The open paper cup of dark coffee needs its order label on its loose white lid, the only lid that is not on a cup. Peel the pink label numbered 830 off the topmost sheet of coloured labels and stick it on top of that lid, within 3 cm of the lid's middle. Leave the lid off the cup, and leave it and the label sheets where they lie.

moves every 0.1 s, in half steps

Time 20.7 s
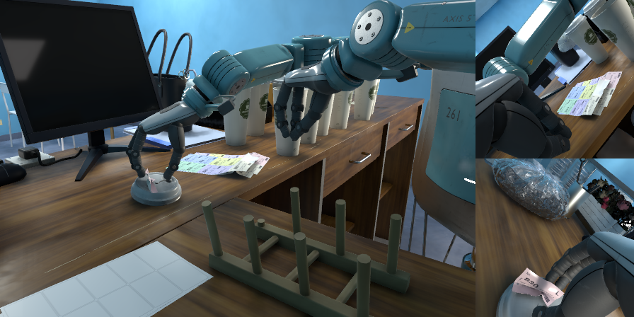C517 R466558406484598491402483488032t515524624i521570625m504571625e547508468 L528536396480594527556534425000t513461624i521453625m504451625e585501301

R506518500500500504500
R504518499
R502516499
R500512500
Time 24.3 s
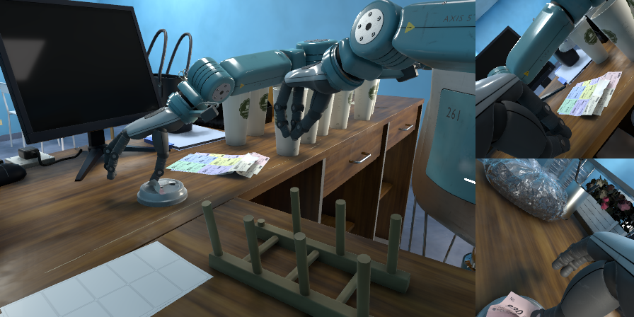C517 R458560407482598490403481488061t515520625i521596626m504596625e549510458 L528536396480594527556534425000t513462624i522453625m504451625e585501301

R496518500
hold
hold
R498504501
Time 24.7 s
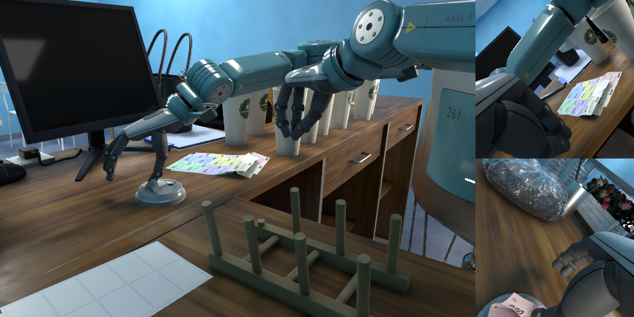C517 R458561406482598490403481488060t515521625i521596626m504596625e549511456 L528536396480594527556534425000t513462624i522453625m504451625e585501301

R500494500
R501484497
R505472496
R508472493
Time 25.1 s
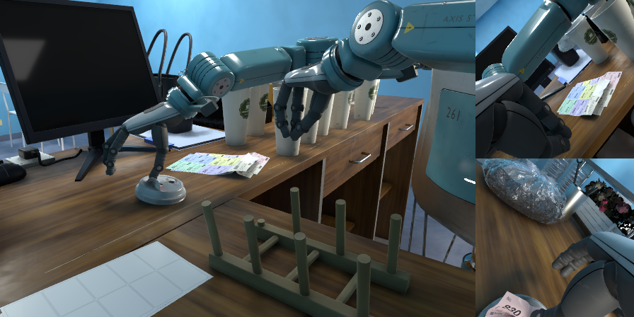C517 R459557406482598491403481488062t515519625i521596626m504596625e549509458 L528536396480594527556534425000t513462624i522453625m504451625e585501301

R509478490
R506488493 Lt501496499
hold
hold
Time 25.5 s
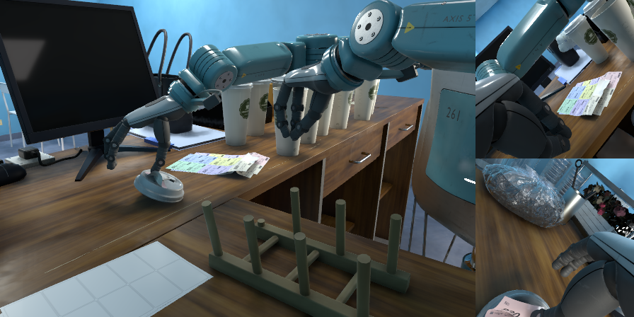C517 R460555405482598491403481488062t515519625i521596626m504596625e548507459 L528536396480594527556534425000t513461624i522453625m504451625e585501301

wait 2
R501500497
hold
R501498497
hold
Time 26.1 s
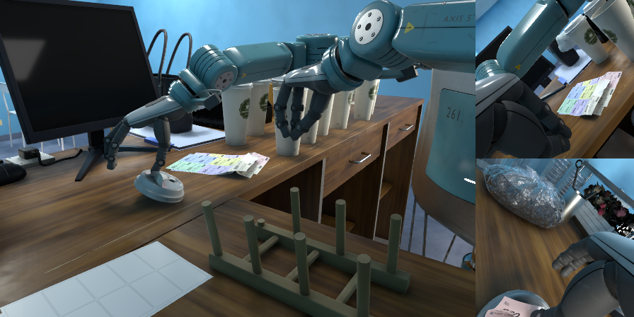C517 R460555404482598491403481488062t515519625i521596626m504596625e548507459 L528536396480594527556534425000t513461624i522453625m504451625e585501301

hold
hold
R498504501496498500500
R497508503491498499500
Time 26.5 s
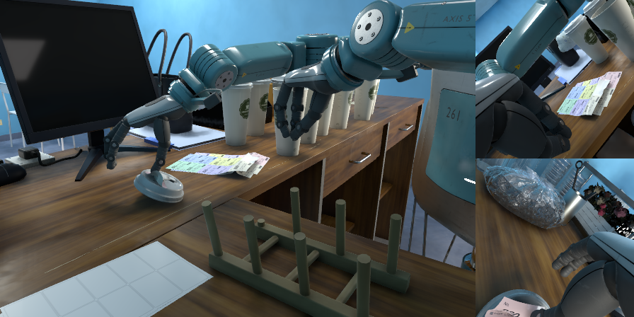C517 R460555404482598489403481487062t515519625i521596626m504596625e548507459 L528536396480594527556534425000t513461624i522453625m504451625e585501301

R494514507488498498500
R492516507488498498500
R492520507488498498500
R491518506487498499500
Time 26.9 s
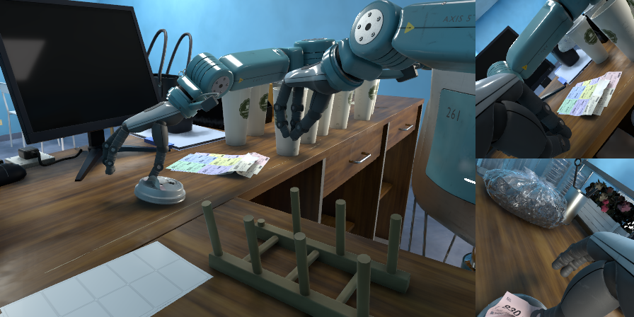C517 R458558405484597481403481487062t515519625i521596626m504596625e548510461 L528536396480594527556534425000t513461624i522453625m504451625e585501301

R494518507489498500500
R497516503494498500500
R500512500
R500512500
